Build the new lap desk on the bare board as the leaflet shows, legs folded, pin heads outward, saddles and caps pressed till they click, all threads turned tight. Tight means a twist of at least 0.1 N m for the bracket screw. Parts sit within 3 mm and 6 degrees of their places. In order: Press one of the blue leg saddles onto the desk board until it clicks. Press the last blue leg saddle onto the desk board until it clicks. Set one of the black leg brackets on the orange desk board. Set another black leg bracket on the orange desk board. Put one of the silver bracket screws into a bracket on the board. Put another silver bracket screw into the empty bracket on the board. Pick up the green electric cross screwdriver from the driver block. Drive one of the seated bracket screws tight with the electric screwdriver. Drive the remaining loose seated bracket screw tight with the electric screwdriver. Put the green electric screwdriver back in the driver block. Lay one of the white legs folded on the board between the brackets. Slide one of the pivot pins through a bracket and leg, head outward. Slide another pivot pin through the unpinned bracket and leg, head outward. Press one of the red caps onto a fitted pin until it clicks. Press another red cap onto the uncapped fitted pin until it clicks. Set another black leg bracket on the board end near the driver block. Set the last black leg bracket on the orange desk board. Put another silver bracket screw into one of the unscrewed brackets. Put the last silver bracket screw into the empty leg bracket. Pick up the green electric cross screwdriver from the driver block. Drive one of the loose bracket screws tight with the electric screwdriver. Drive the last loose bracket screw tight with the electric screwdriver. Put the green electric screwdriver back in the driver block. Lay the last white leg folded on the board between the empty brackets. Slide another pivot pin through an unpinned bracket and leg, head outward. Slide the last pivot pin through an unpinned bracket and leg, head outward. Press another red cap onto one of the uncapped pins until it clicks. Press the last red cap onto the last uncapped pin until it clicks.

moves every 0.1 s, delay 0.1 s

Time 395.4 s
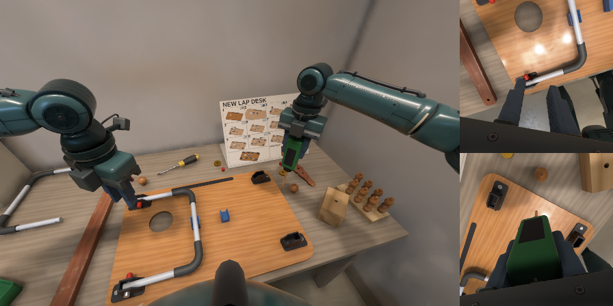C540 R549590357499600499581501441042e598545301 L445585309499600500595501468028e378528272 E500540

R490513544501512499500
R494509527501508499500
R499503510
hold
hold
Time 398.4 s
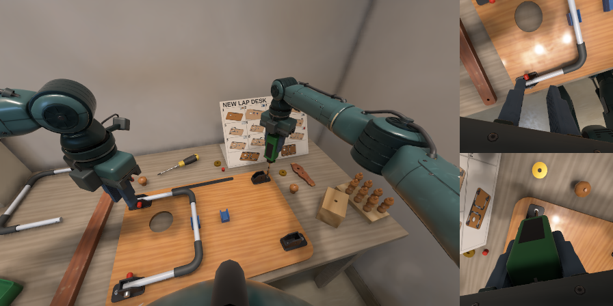C540 R542606381500600499571500429042e568550311 L445585309500600500595500468028e378528273 E500540

R500507500
hold
hold
R500507501
hold
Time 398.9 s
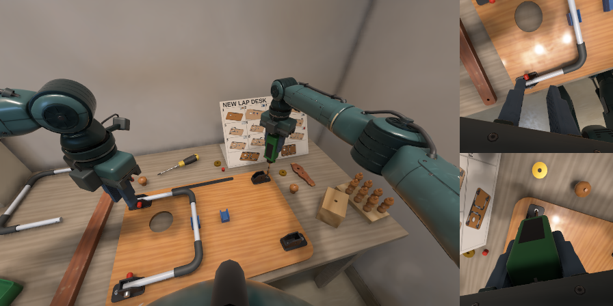C540 R542606381500600500571500429042e568550311 L445585309500600500595500468028e378528273 E500540

R500507500
R500507500
hold
hold
hold
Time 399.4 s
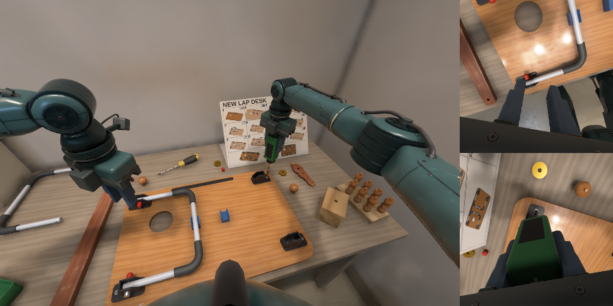C540 R542606381500600499571500429042e568550311 L445585309500600500595500468028e378528273 E500540

R500507500
hold
hold
hold
hold
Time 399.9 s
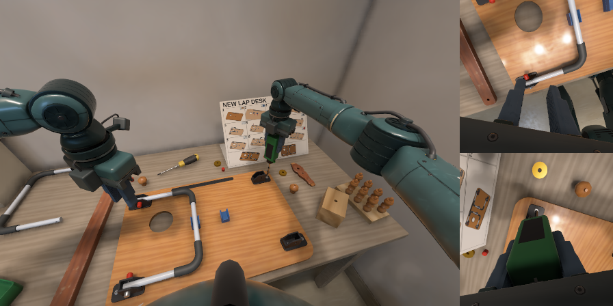C540 R542606381500600499571500429042e568550311 L445585309500600500595500468028e378528273 E500540

hold
R500507500
hold
hold
hold
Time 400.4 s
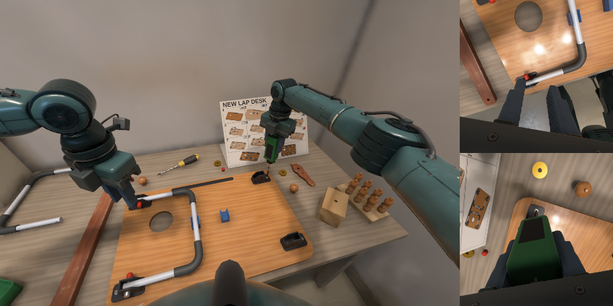C540 R542606381500600500571500430042e568550311 L445585309500600500595500468028e378528273 E500540

hold
hold
hold
hold
hold
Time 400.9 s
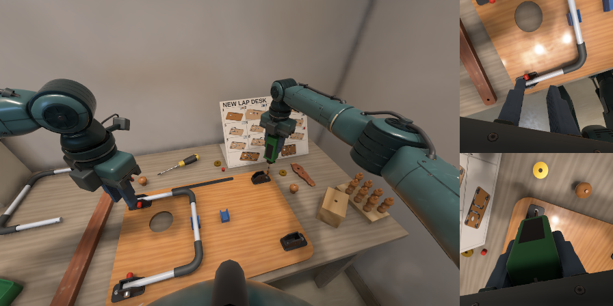C540 R542606381500600499572500431042e568550311 L445585309500600500595500468028e378528273 E500540

R500503500500501500500
R500499501500499500500
R501497501
R501495500
R500495500
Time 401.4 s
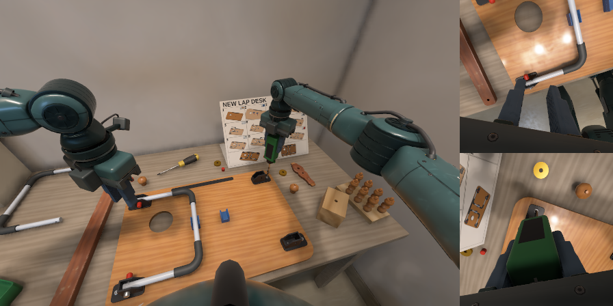C540 R542606381500600499573499432042e568550311 L445585308500600500595500468028e378528272 E500540

hold
hold
hold
R500483499
R502468498e507482499
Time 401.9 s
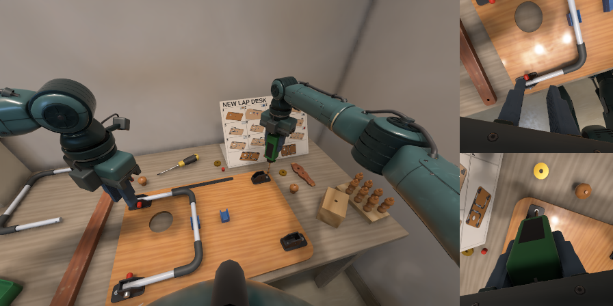C540 R542605381500600500573500431042e569550311 L445585309500600500595500468028e378528272 E500540

R515462489500498500500e529480495
R529469478500497500500
R539477471500497500500
R540480469500497500500
R541485467499497500500
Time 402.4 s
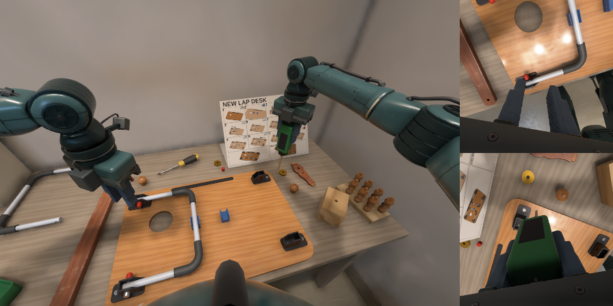C540 R551590373500600500575500434042e586543307 L445585309500600500595500468028e378528272 E500540

R542488467499497500500
R543491467499497500500e543497471
R543493466500497500500e542497467
R542495466500496500500e538499466
R542499466500495500500e535502464
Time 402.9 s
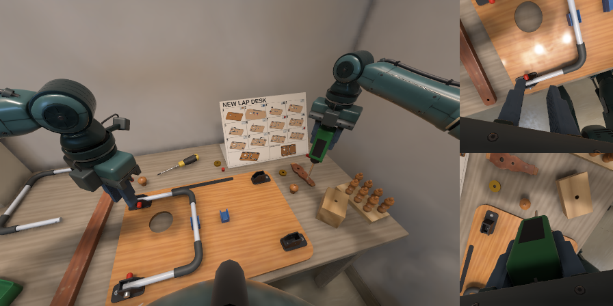C540 R573584357500600501579500438042e610542293 L445586309500600500595500468028e378528272 E500540

R542505468499495500500e531503463
R539510472500495500500
R524508482500496500500
R509502493
hold
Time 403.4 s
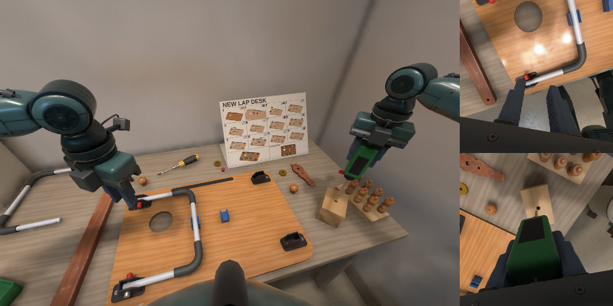C540 R592587342500600501584500445042e625544275 L445586309500600500595500468028e378528272 E500540

hold
R500506501499500500500
R501513502499501500500
R500515502
R500511501
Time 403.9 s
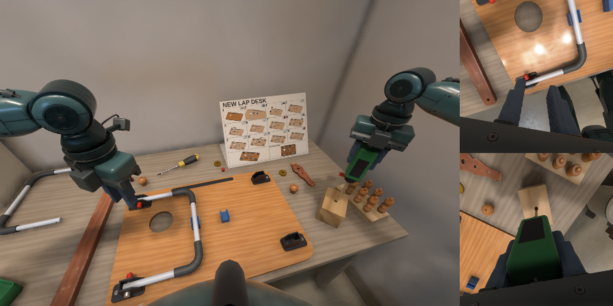C540 R593590342500600500584500445042e625544275 L445586309500600500595500468028e378528272 E500540

R500508499
R500507499
hold
hold
hold
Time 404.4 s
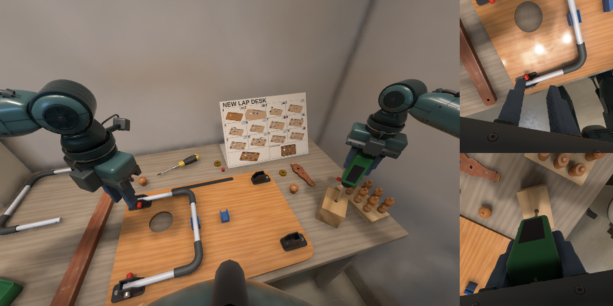C540 R593595342500600500583500445042e625546275 L445586309499600500595500468028e378528272 E500540

hold
R500499500
R500505500
R500516500
R500525500
R500528500
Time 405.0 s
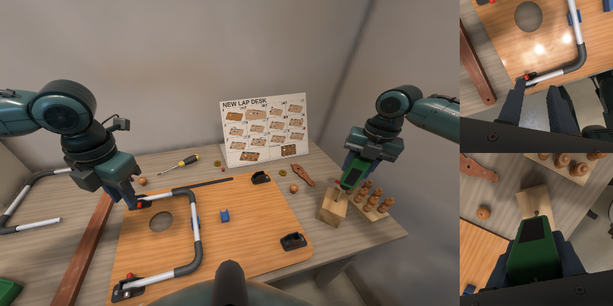C540 R593599342501600500583500445042e625547275 L445586309500600500595500468028e378528272 E500540

R500523500
R500516499
R499508500
R499503500
hold
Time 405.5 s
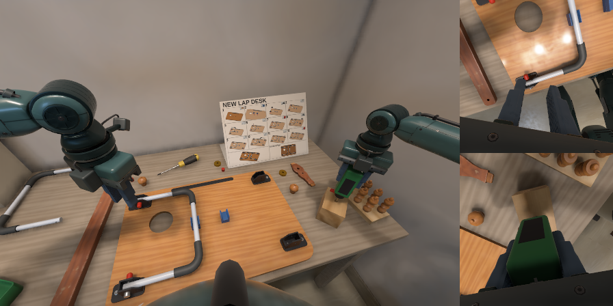C540 R593609342501600500583499445042e625551275 L445586309500600500595500468028e378528272 E500540

hold
R500500500500500501526
hold
hold
hold
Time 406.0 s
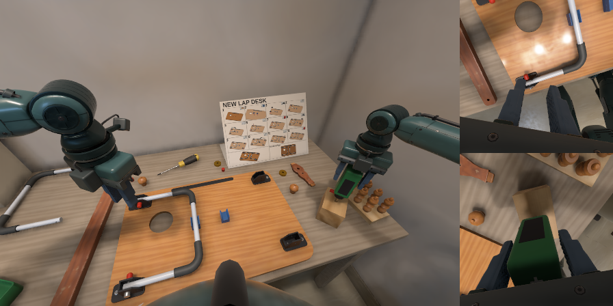C540 R593609342500600500583500445061e625551275 L445586309500600500595500468028e378528272 E500540

hold
hold
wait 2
R500483500
R500467500e501486501
R500458500
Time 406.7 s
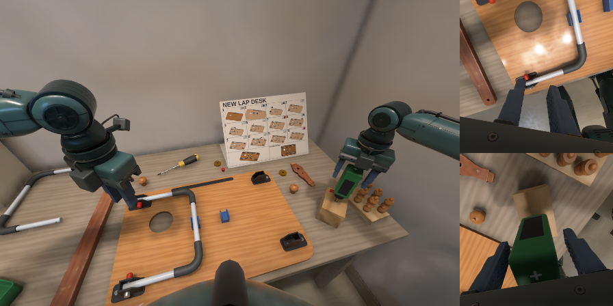C540 R593605342500600500583500445068e625550275 L445586309499600500595500468028e378528272 E500540

R497460500
R480467503
R460476506
R448487507
R445495507
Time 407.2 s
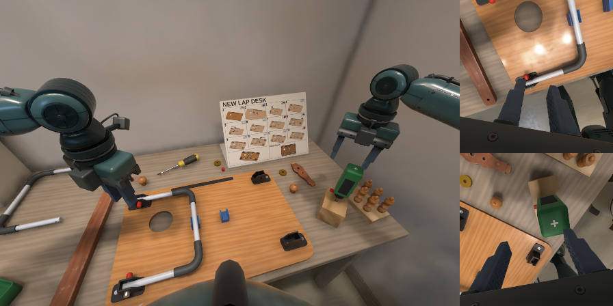C540 R582587344500600500583500445068e622544279 L445585309499600500595501468028e378528272 E500540

R445501507
R448504507e473498528
R467503505500500500500e482498517
R488501502
hold
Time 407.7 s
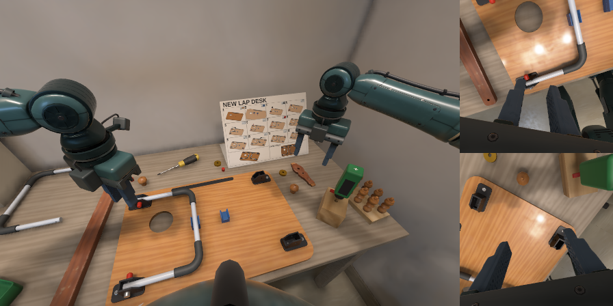C540 R559588347500600500583499445068e610543293 L445586309500600500595500468028e379528272 E500540

hold
R500500500
hold
B500501501
B499504502
B498508504
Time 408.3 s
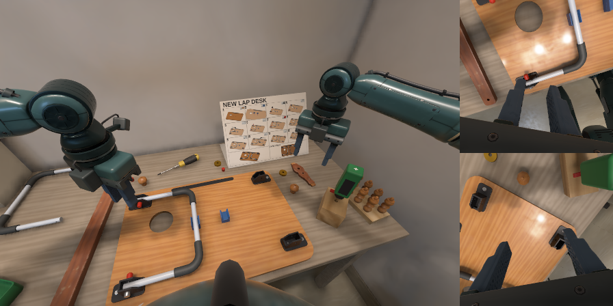C540 R559588347500600500583500445068e610544293 L445585309499600500595501468028e378528273 E500540

B497513506
B496517509
B494521511
B493525513
B493528514
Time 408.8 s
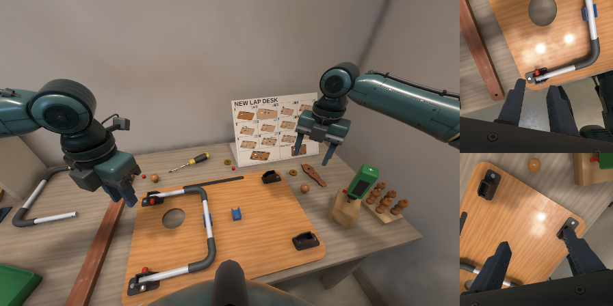C540 R559588347500600500583500445068e611544293 L445585309499600500595501468028e380528273 E500540

B492530516
B491533517
B491535518
B491537519
B490539520
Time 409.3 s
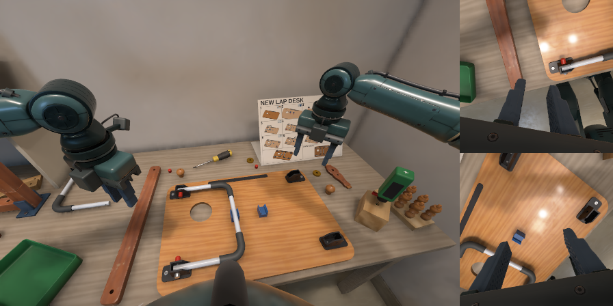C540 R559588347500600500583500445068e612544293 L445585309500600500595500468028e381528274 E500540

B489539520
B489540520
B490539520
B490538520
B490537520
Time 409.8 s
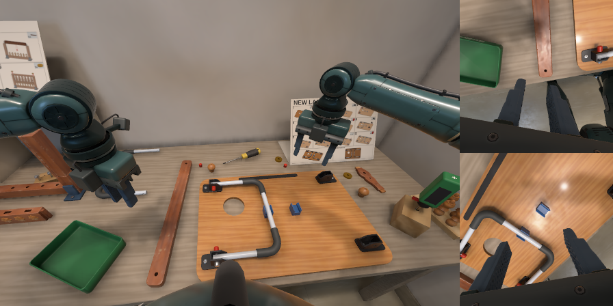C540 R559588347500600500583500445068e612544293 L445585309500600500595500468028e381528274 E500540

B490535519
B491533517
R500500500 B492530515
B493528514
B494524513
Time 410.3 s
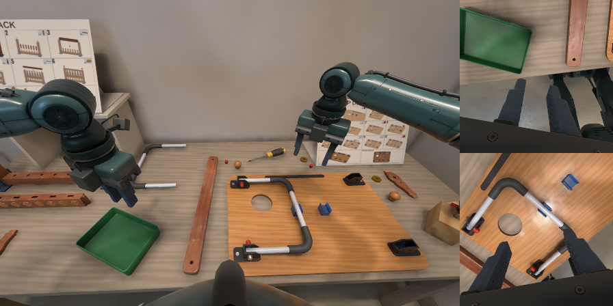C540 R559588347500600500583500445068e612544293 L445585309500600500595500468028e380528273 E500540

B495521511
B496517509
B497512506
B498508504
hold
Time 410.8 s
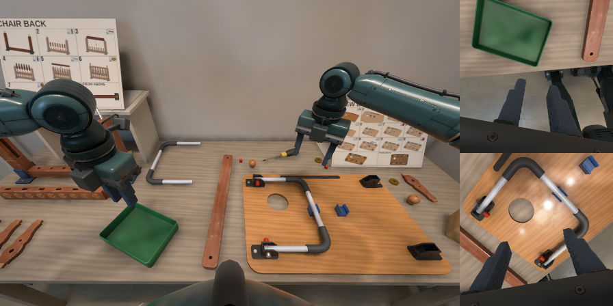C540 R559588347500600500583500445068e610544293 L445586309500600500595500468028e379528273 E500540

hold
hold
hold
hold
hold
R500503500 L500503500
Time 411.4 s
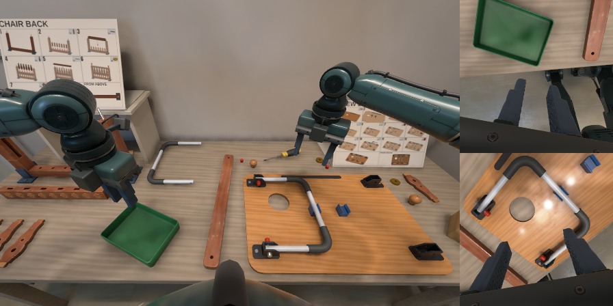C540 R559588347500600500583500445068e610544293 L445585309500600500595500468028e378528272 E500540

R500509500e500509500 L500509500e500509500
R500516500e500517500 L500516500e500517500
R500522500e500522500 L500522500e500522500
R500526500e500523500 L500526500e500523500
R500526500e500524500 L500527500e500524500
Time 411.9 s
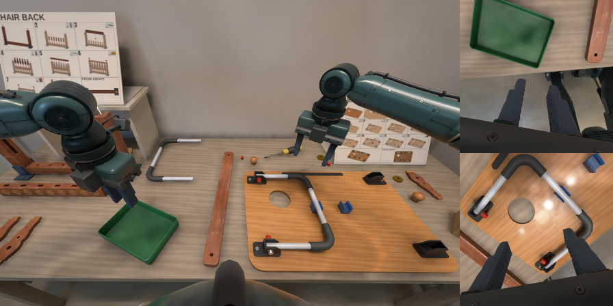C540 R559589347500600500583500445068e610544293 L445586309500600500595500468028e378528272 E500540

R500525500e500524500 L500525500e500524500
R500523500e500524500 L500523500e500524500
R500523500e500523500 L500522500e500523500
R500522500e500522500 L500522500e500522500
R500522500e500522500 L500522500e500522500
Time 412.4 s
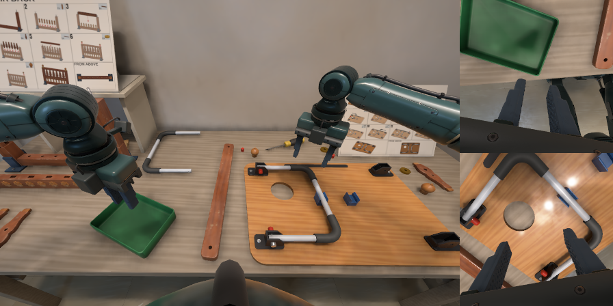C540 R559590347500600500583500445068e610544293 L445587309499600500595500467028e378529273 E500540

R500521500e500522500 L500521500e500522500
R500521500e500521500 L500521500e500522500
R500520500e500521500 L500520500e500521500
R500517500e500519500 L500517500e500519500
R500510500e500514500 L500510500e500514499
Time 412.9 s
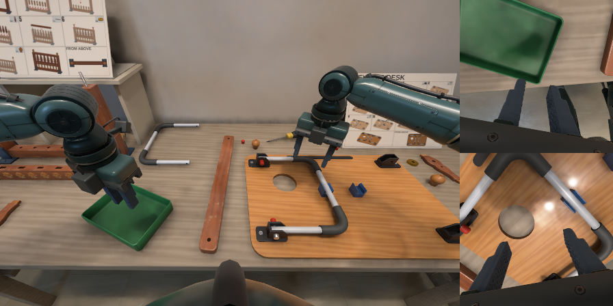C540 R559590347500600500583500445068e610544293 L445587309500600500595500468028e378529273 E500540

hold
hold
hold
hold
hold
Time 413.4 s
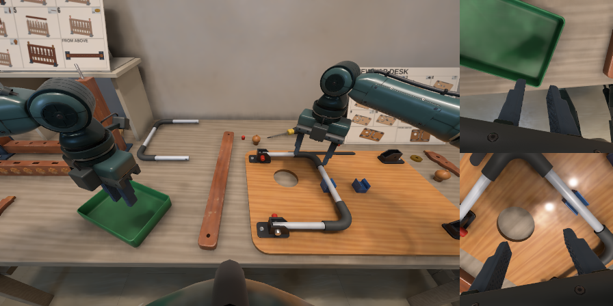C540 R559588347500600500583500445068e610543293 L445585309500600500595500468028e378528272 E500540

L492505520506497500503
L483508541512495499505
L478510550515494499500
L478510550516493499503
L478510550516493498500e497506496
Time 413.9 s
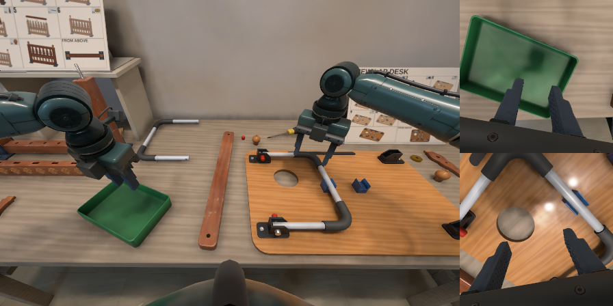C540 R559588347500600500583500445068e610544293 L438588324500599516597504474036e377531271 E500540

L478510551516493498500e498505498
L478509551516493498500e498506499
L478510550516494497503e499507500
L478510550516494497500e500508502
L478510550516494497500
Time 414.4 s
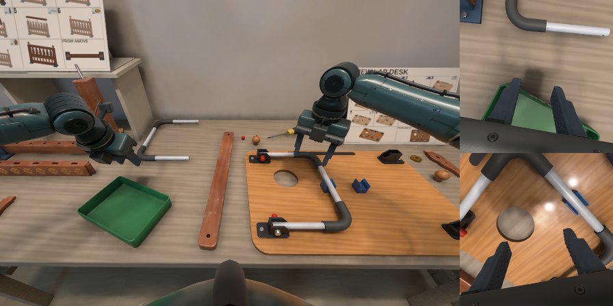C540 R559588347500600500583500445068e610543293 L427594350501591542599505487039e376534271 E500540

L479511550516494497500
L479514549517494497500
L481517548517494496500
L483517545516494496500
L490511529510496497500
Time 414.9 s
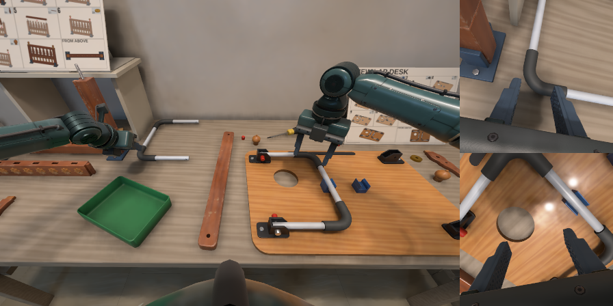C540 R559588347500600500583500445068e610544293 L416601375500575566600501498039e378540275 E500540

hold
L500499501502500500500
hold
hold
hold
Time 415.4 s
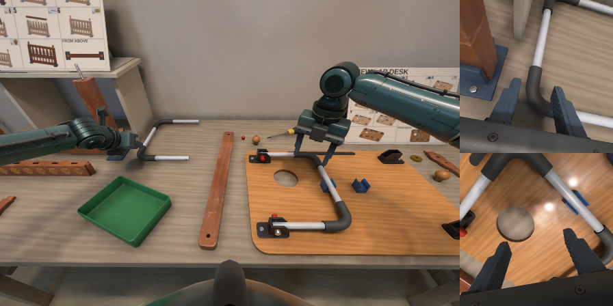C540 R559588347500600500583500445068e610544293 L415603380500571571600500500039e380543277 E500540

hold
L500511508
L499522515
L499526517500501500500
L499522515
R500500500 L499517514
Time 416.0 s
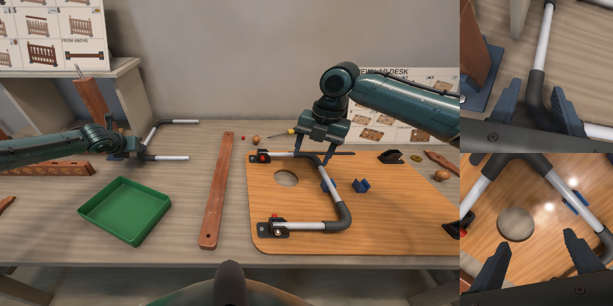C540 R559588347500600500583500445068e610544293 L415611385501571571600500499039e383546281 E500540

L499512512
L500507507
L500502502
hold
hold
L500500500500500500461
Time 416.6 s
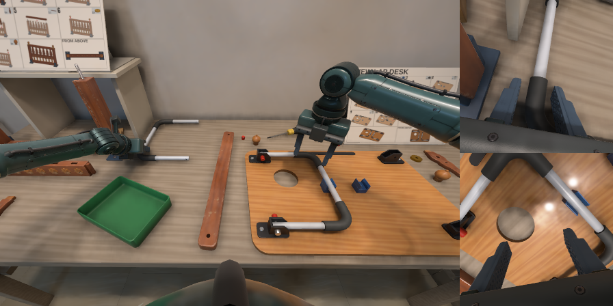C540 R559588347500600500583500445068e610544293 L414615389501571571600500499039e387549286 E500540

hold
hold
hold
hold
hold
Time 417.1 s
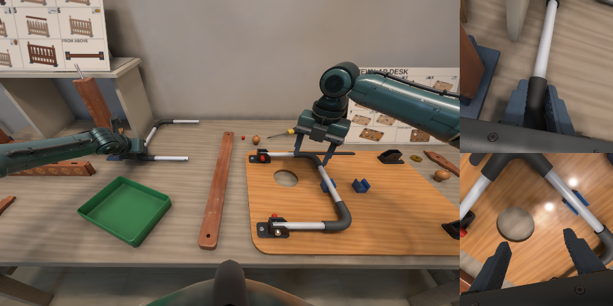C540 R559588347500600500583500445068e610544293 L414615390501571571600500499022e387549286 E500540

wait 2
R500485500 L500483499
R501470500 L503467498e495481496
R501461500 L513456492
R501465500 L525462482
R500478500 L533468475500501499500
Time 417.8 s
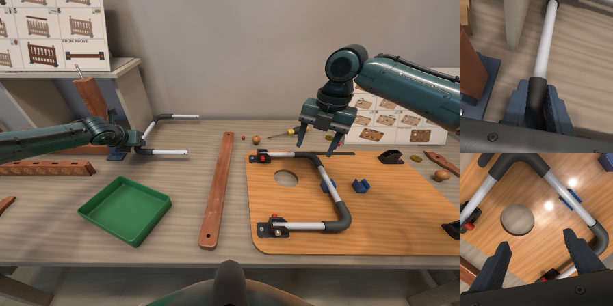C540 R559578347500600500583500445068e609540294 L416605388500571570600500499022e385543284 E500540

L536472473
L538475472500500500500
R500500500 L539477472
L539478472
L536480473
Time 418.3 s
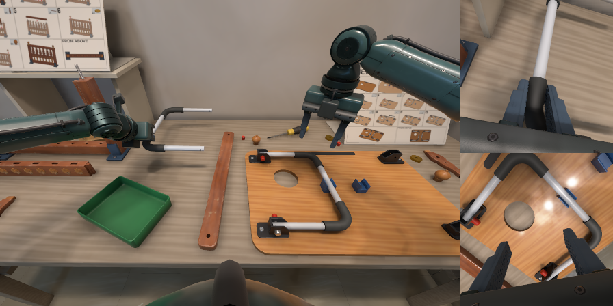C540 R559572347500600500583500445068e608537294 L435590374500571570600500500022e383538281 E500540

L524487483
hold
hold
hold
hold
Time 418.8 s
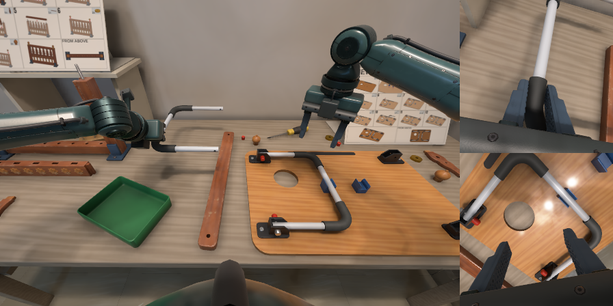C540 R559572347500600500583500445068e608537294 L445585366500571570600500499022e384536283 E500540

L500499500501500500500
R501500500
hold
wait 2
B499498497
B495494487
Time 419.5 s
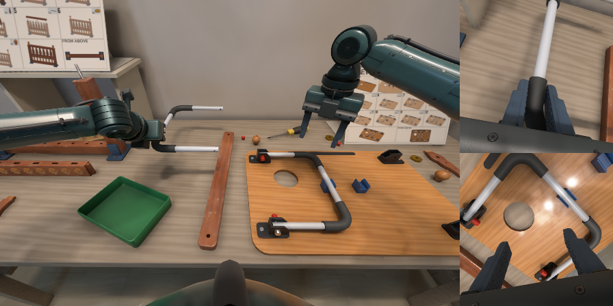C540 R560572347500600500583500445068e608537294 L445585366500571570600500499022e384536283 E500540

B489487472
B483481456
B478476444
R501500499 B474472435
B470469428
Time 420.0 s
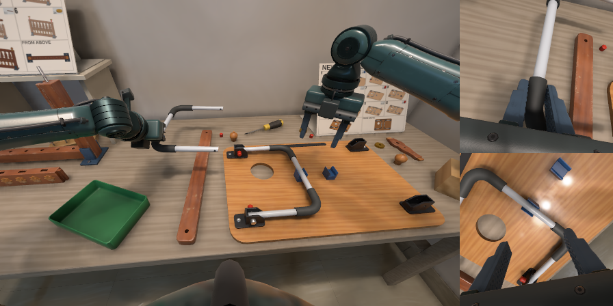C540 R560572347500600499583500445068e608537294 L445585366500571570600500499022e384536283 E500540

B469468424
B469468424
B471470428
B473472435
B478476444
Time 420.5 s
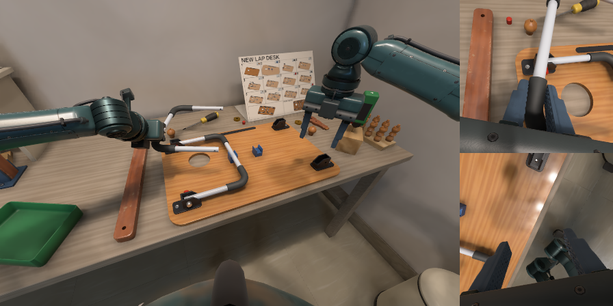C540 R560572347500600500583500445068e608538294 L445585367500571570600500499022e384536283 E500540

L499500500 B483481456
B488487470
B494494485
hold
hold
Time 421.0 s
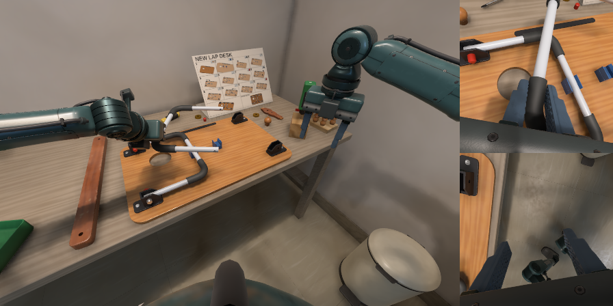C540 R560572347499600500583500445068e608538294 L445585367500571570600500499022e384536283 E500540

hold
hold
hold
hold
L521504504501493500500
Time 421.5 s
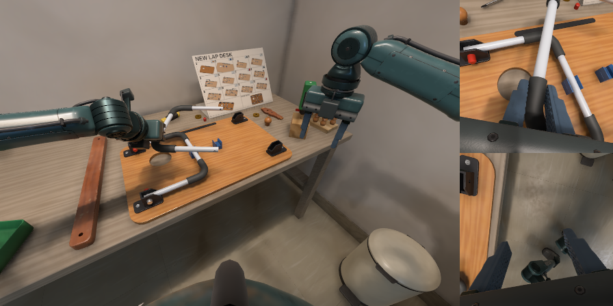C540 R560572347500600500583500445068e608538294 L445585367500571570600500499022e384536283 E500540

L542509508501486501500
L554513510501483501500
L553513509502483501500
L552513508501482500500
L552514508500482499500
